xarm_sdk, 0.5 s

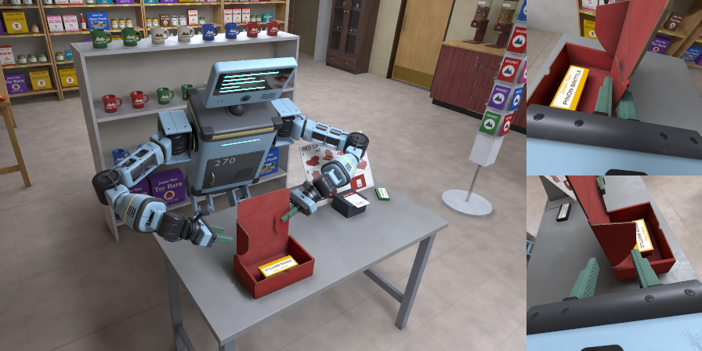R 509 -201 206, -9 86 -51, 99 11 1, 50. L 464 47 181, 10 -90 -41, -99 -11 -1, 8. Base. Camera 1467 -546 1014, -78 39 -49, 43 90 4
right.set_servo_cartesian([509.3, -201.4, 205.6, 179.2, -59.6, 97.0])
right.set_gripper_position(386)
left.set_servo_cartesian([464.1, 47.4, 181.1, -178.5, -65.6, -85.0])
left.set_gripper_position(62)
base.move(0.0, 0.0, 0.0)

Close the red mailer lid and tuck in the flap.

right.set_servo_cartesian([437.6, -193.1, 261.0, 178.2, -31.7, 96.9])
left.set_servo_cartesian([463.7, 47.4, 181.2, -178.8, -65.4, -85.0])
left.set_gripper_position(0)
base.move(0.0, 0.1, 0.0)
